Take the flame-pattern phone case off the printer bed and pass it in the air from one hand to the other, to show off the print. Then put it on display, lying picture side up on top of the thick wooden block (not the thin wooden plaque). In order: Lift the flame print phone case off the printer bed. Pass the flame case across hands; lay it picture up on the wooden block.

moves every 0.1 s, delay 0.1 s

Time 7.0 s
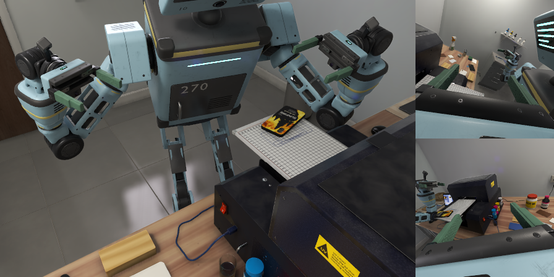C538 R444594413586513450450499414110e388662456 L566586438413511452451475583110e613655485

hold
R500501500 L500501500
Re504501503 Le498500503
R500501500e507500506 L500501500e495499506
Re510499508 L500501500e493498509
R500502499e512499511 L500502499e492498512
Re515498513 L500502499e490496514
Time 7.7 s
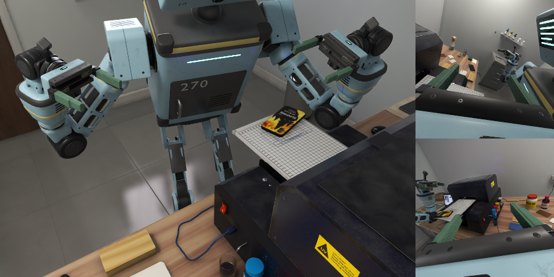C538 R444595413586513450450499414110e392662460 L566586438413511452451475584110e610654488

Re517497515 L500502500e488494516
Re518495517 L500502500501500500500e487493518
Re519494518 Le486491519
Re519492519 Le486490519
Re518491519 Le486489519
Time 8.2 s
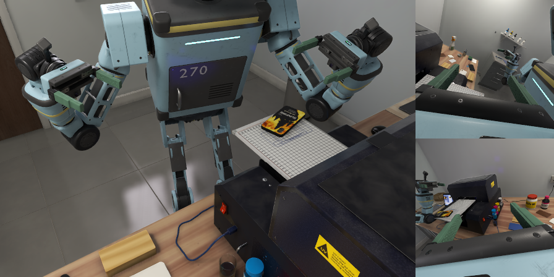C538 R444595413586513450450499414110e402659469 L566586438413511452451474584110e603650497

R500500500e516490517 Le487489518
Re514490514 Le488489516
R499500500e511492512 L500501500e491491513
Re508493509 L500500500e493492509
R500499500 L500499501500500499500e496494506
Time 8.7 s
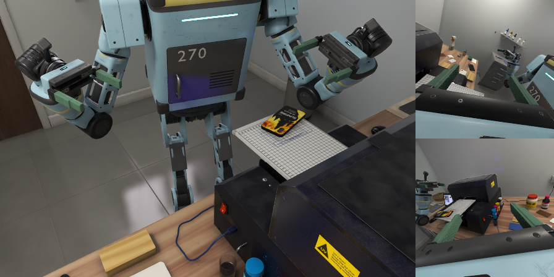C538 R444594413586513450450499414110e409654476 L566586438413510452451474583110e598644505

R500499500
L500500500
hold
hold
hold
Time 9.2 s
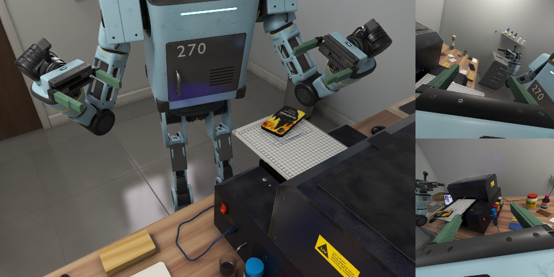C538 R444595413585514450450499414110e410654477 L566587438413511452451475583110e597644506

L500499501500500500486
L500502503500500498500
L500506506501500495500
L502512510503499491500
L503517514504499488500
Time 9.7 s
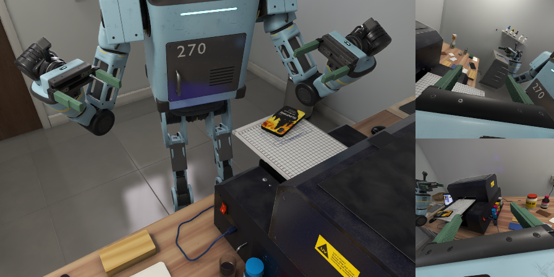C538 R444595413585514450449499414110e410654477 L566589440414516452450476583096e600643508

L503521516505499485500
L503523517506498484500
L504525517506498484500e520492522
R500500500 L504526516507498484500e524488525
L504526515507498484500e522488522
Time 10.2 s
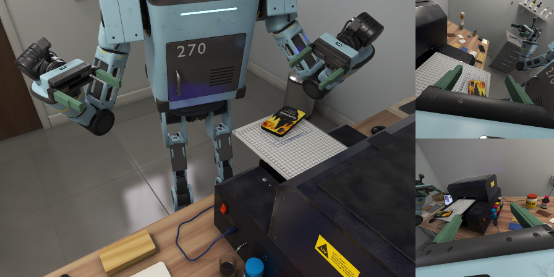C538 R444594413585513450449499414110e410653477 L568601448424545453441483579096e610640519

L504526514507498484500e516490517
L503527513508497484500e518487518
L503526513508497484500e521482519
L502528513509497484500e518483514
L501527511508496485500e517483510
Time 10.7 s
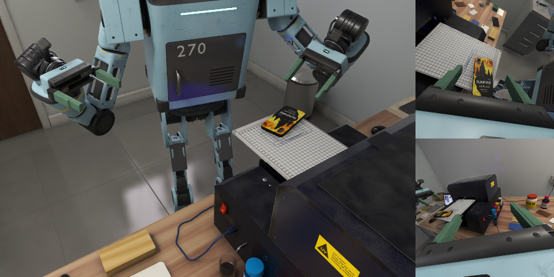C538 R444594413585513450449499414110e410653477 L570616456444571458433491574096e620632529

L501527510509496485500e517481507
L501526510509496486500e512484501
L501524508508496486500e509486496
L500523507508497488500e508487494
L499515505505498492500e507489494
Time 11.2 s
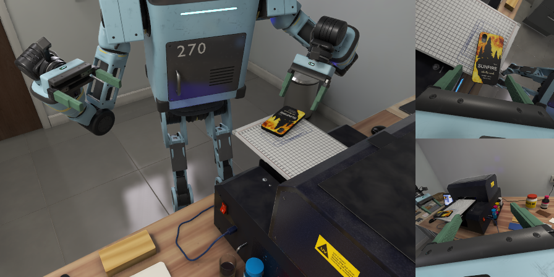C538 R444595413585513450449499414110e410653477 L570631461469589468426498568096e626624529

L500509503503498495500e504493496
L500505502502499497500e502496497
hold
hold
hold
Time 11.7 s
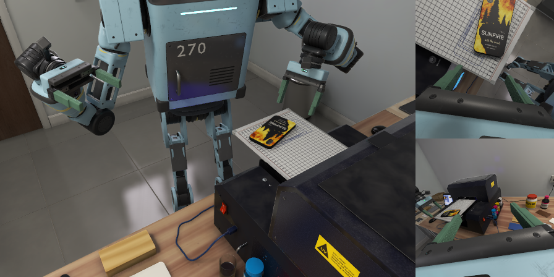C538 R444594413585513450449499414110e410653477 L570634462476593472425501566096e627622528

L499495499e502496496
L498490496e504491490
L493488487e501492478
L487491479500500501500e497493468
L483498475e495494468
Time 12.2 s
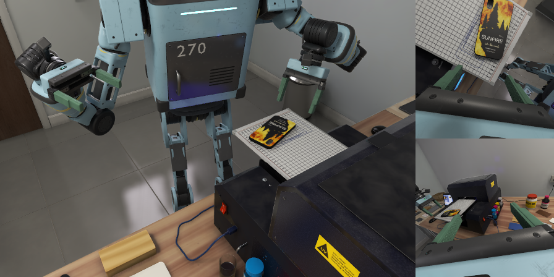C538 R444594413585513450449499414110e410653477 L568631459476593471425500566096e628618519

L484506476
L488509483500500500500
L493509491
L498505497
L500502499
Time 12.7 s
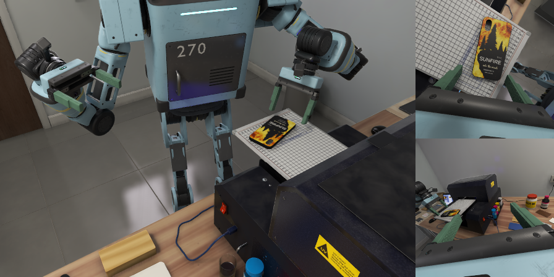C538 R444594413585513450449499414110e410653477 L561634449475593472425499566096e624620511

hold
hold
L497503500
L494506500
L493508500
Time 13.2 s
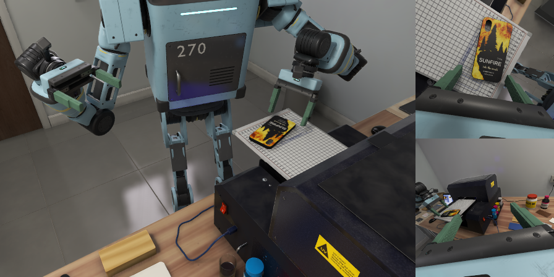C538 R444594413585513450449499414110e410654477 L560635449475593472425500566096e623621511

L494509499
L496508498
L498506499
hold
L500501500
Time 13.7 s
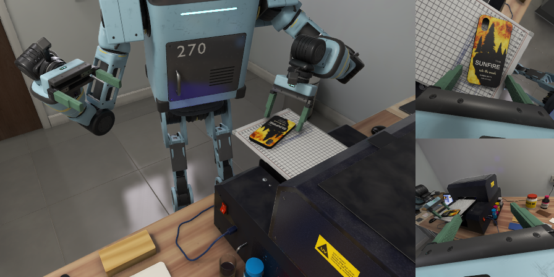C538 R444594413585513450449499414110e410654477 L558639449475593472425500566096e622623511

L500500500500500499470
hold
hold
hold
hold
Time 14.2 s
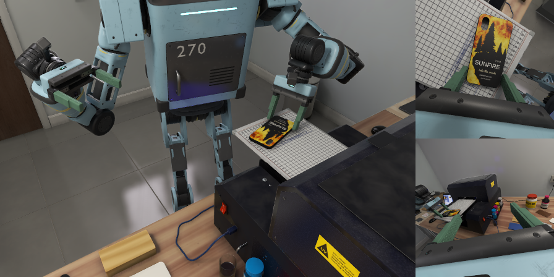C538 R444594413585513450449499414110e410654477 L558639449476593472425500566074e622623511

hold
R504500500501499501485 L500497500
R509501500502497504500 L499494499
R516501500504495507500 L498490498500502501500
R522501500505493510500 L497486497500504500500
R527502500506492512500 L494483495500507500500
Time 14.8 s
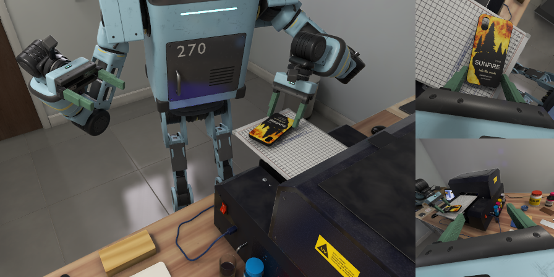C538 R451595413587524457456499410095e405650472 L558635448475593473427500568074e622621508

R529503500506491513500 L490481492500509500500e498486479
R529504500506490513500e488478468 L486481487500510500500e498481475
R528504500505490514500e492476466 L483482484500511500500e494483472
R529505500505491514500e489472467 L481485483500512500500e493481472
R528505500504491514500e483465470 L480487482500512500500e491482473
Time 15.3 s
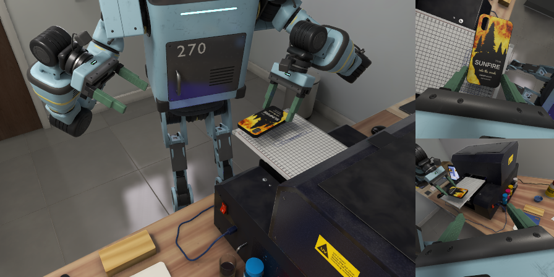C538 R467597413583550476473500404095e398637455 L550625441470593478441500581074e619612494

R527506501503491515500e489466469 L480489481500511501500
R527506500503491514500e502470467 L479491481500511501500
R528507500503490514500e506469467 L479494481500512500500
R527508500502490515500e510469469 L479494480499512500500
R526510500501490515500e514470471 L478494481499512500500
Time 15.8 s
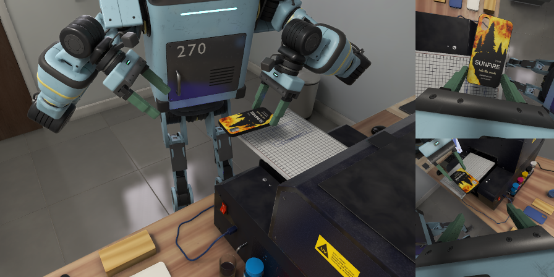C538 R482601414568573494491500400095e398619437 L539621431466593486461500592074e610608480

R526510501501490514500e515471473 L479495482500511500500
R526512501501491514500e517471475 L480497482500511500500
R524513500500491514500e520472477 L481497482499510500500
R522513500499491513500e521476481 L484497485499508500500
R518513500499492511500e520481485 L487499488500507500500
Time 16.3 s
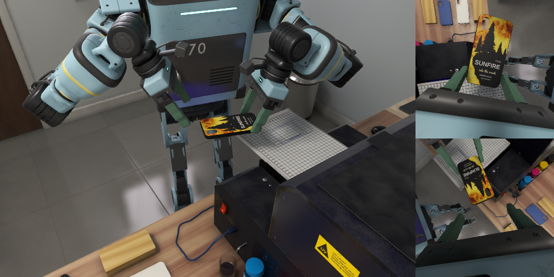C538 R495608414546589504509500400095e408604424 L528619421464593493479500598074e599604470

R513509500499494508500e515486490 L491498491500505500500
R508507500500496505500e510491493 L494500495
R504503501e504495497 L497499498499501500500
R502501501500500501500
hold
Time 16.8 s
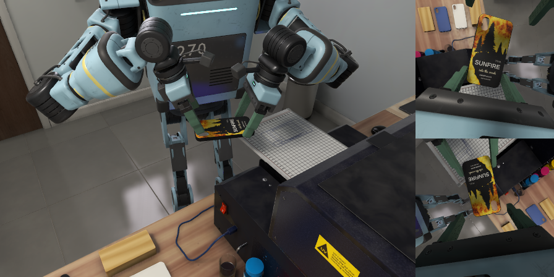C538 R500611414538592506515500401095e413600421 L525618418463593494485500599074e596602468

L500501500
hold
hold
R502505499
R505511499500499499500
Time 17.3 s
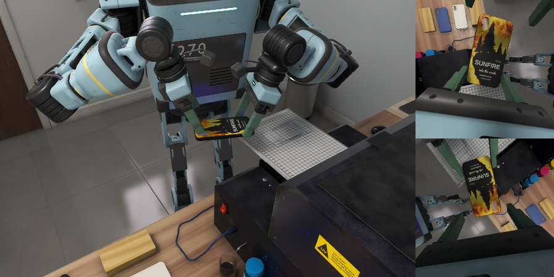C538 R500612414538593506515500401095e413600421 L525618418463593494485500599074e596602468

R507515499
R507515500
R505512500
R504508501
hold
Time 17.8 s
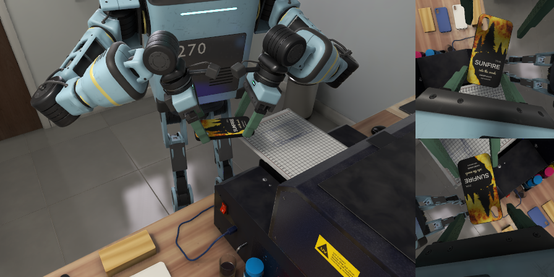C538 R503619414538592506516500401095e414604422 L525618418463593494485500599074e596603468

hold
R500500500500500500472
hold
hold
hold
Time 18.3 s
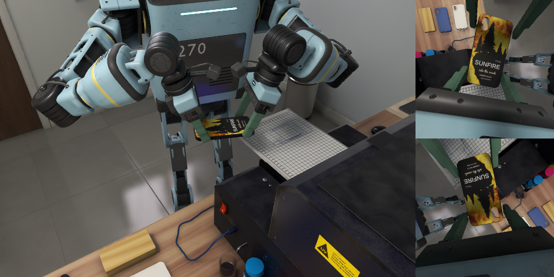C538 R503619414538592506516500401074e414604422 L525618418463593494485500599074e596603468

hold
hold
hold
R500500500500500500504
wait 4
L500500500500500500531
hold
hold
hold
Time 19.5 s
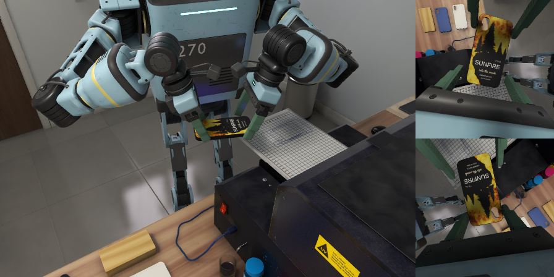C538 R503619414538592506516500401074e414604422 L525618418463593494485500599105e596603468

hold
hold
R498501499500501500500 L501497501
R495504496500503500500 L504491502e505492500
R492507494500507500500 L510483506e514482502
R490510492500511500500 L517475514e521478506
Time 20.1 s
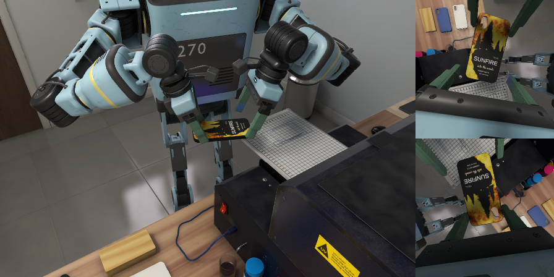C538 R501621413538592504510500401074e412604423 L527615420463593494485500599105e599599468

R489511491500514500500 L522473522e528475512
R488513490500517500500 L524476527e530480517
R487515489500518500500 L521482526
R487516489500518500500 L515490519
R488516489500518500500 L508495511
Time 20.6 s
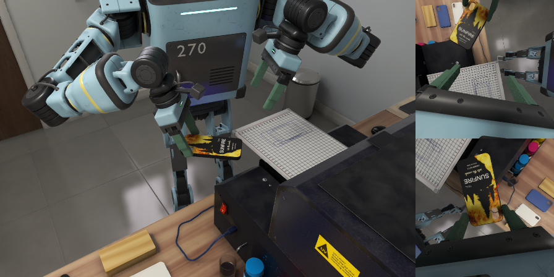C538 R495628407538592493480501402074e404607427 L538604432464593494484501599105e611591476

R488516490500518500500
R488516490500518500500
R488516491499518500500
R488517491500518500500 L500500500
R488517491500518500500
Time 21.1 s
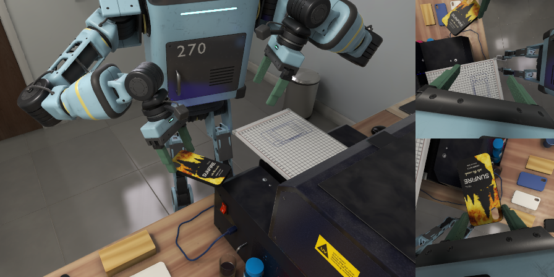C538 R488637402534592480448501415074e398610432 L539603433464593494485500599105e612591476

R489518491500518501500
R489518491500518501500
R489518492500519500500
R489518492500518500500
R489518492499518500500
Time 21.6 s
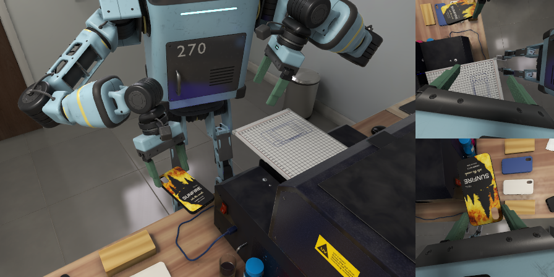C538 R482647397524592471422501438074e396614435 L539603433464593494485500599105e612591476

R489518493499518500500
R490518493500518500500
R490519493500518501500
R490519493500518501500
R489519494500518500500
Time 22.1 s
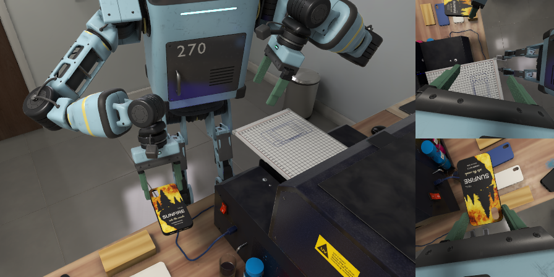C538 R476658393512592464405500468074e397619438 L539603433464593494485500599105e612591476

R489518494500518500500
R490518494500518500500
R491518494500518500500
R491518495500516500500
R493515496500513500500
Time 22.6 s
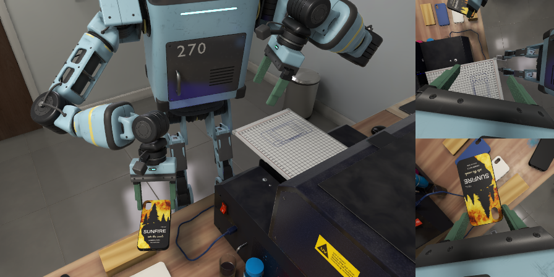C538 R471668390500593462400500500074e399624440 L539603433464593494485500599105e612591476

R495511497500509500500
R497506497500505501500
R498503499
hold
hold
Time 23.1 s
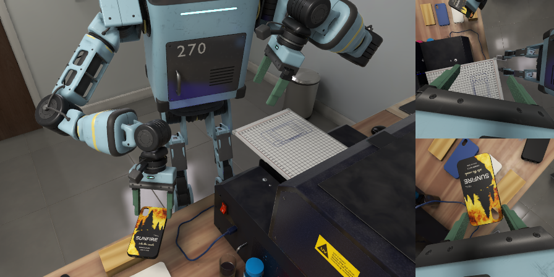C538 R469671389496593463400500509074e401626440 L539603433464593494485500599105e612591476

hold
R498502500500502500500
R496505499500505500500
R494509499499509500500
R492511499499512500500
R490513499500515500500
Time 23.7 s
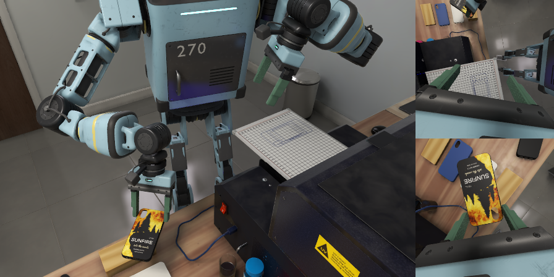C538 R467675389492592463402500521074e401628442 L539603433464593494485500599105e612591476

R489514498500517500500
R489516499500518500500e503504501
R489517499500518500500e502499497
R491516499499517500500e503497496
R492516500499517500500e505498496
